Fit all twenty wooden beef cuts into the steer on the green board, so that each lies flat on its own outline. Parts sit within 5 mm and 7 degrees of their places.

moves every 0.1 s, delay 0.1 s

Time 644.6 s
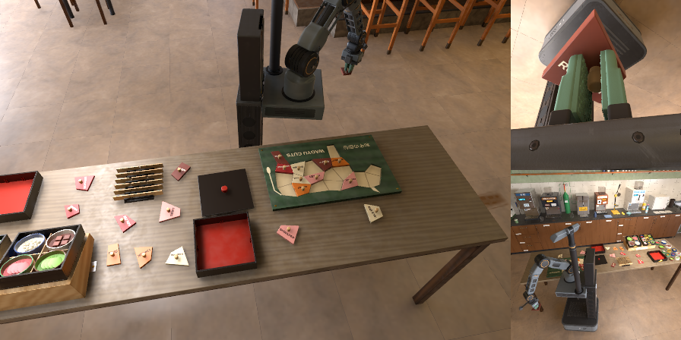C550 R621773650500600500577500437012e583655615

B440501503
B435501505
B432501507
B430501508
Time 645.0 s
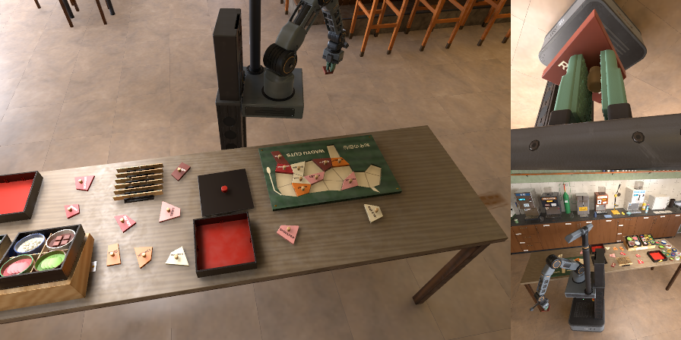C550 R594772653500600500578500438012e557655617

B430501509
B431501510
B434501511
B439500511
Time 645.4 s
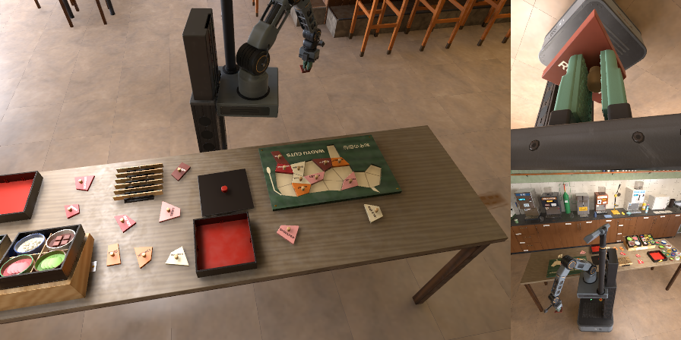C550 R563772657500600500580500440012e527655620

B445500511
B452500509
B460501506
B469501505
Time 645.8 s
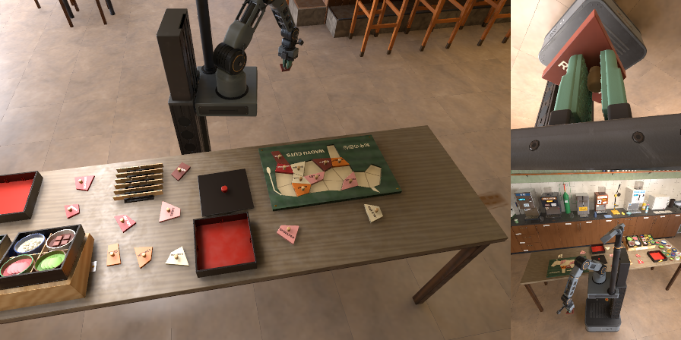C550 R537772660500600500581500442012e502655622

B479501505
B489501505
B495501499
B492501487
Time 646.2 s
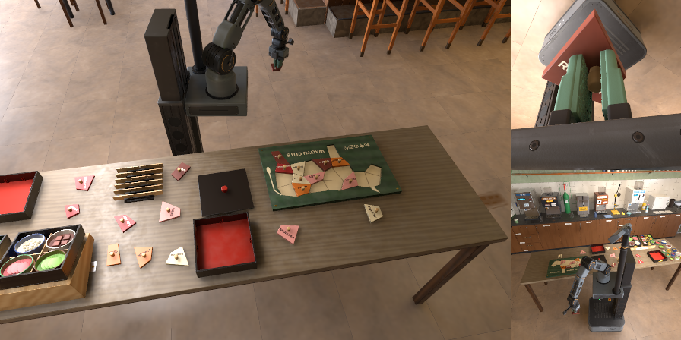C550 R526772661500600500582500443012e492655623

B483501471
B474502457
R499499499 B466502447
B460503440
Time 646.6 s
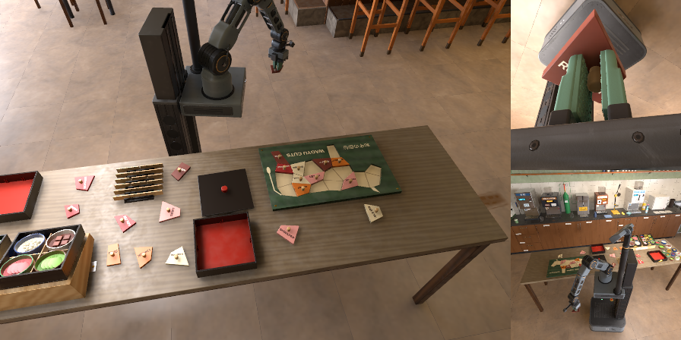C550 R526772654500600500577500437012e488655619

B456503433
R500500500 B453504428
R501500499 B451504426
B451504426
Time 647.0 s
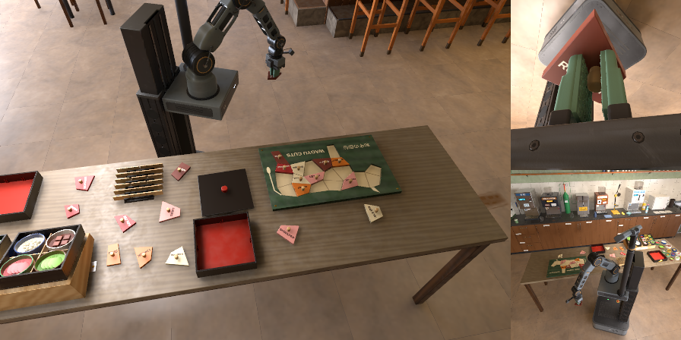C550 R520772637500600500563500423012e476655610

B454503430
B458503435
B463503443
R500500501 B470502453
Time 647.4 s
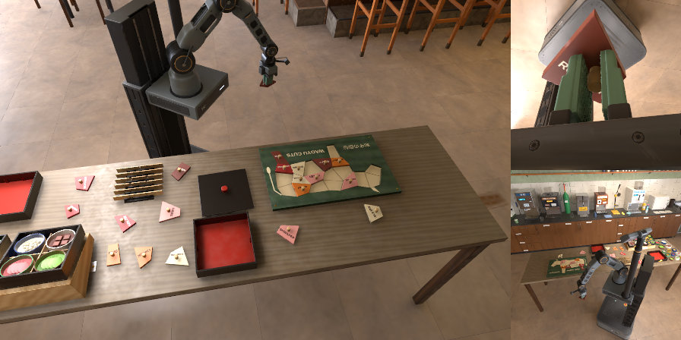C550 R510772621500600500545500411012e462655604

B478501467
B486501481
B495501491
R500500501 B505501492
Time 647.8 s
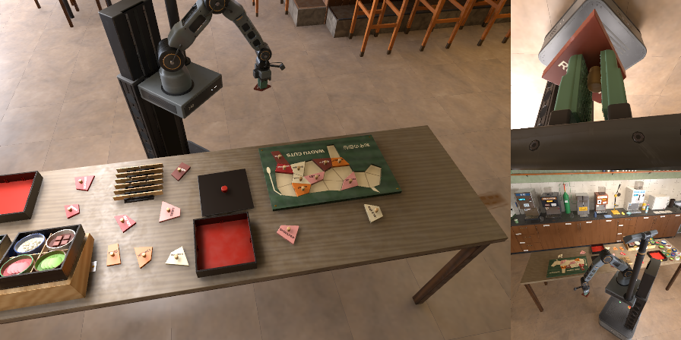C550 R504772614500600500535500406012e454655602

B514501481
R501500499 B523500465
R501500498 B531499450
B539498439
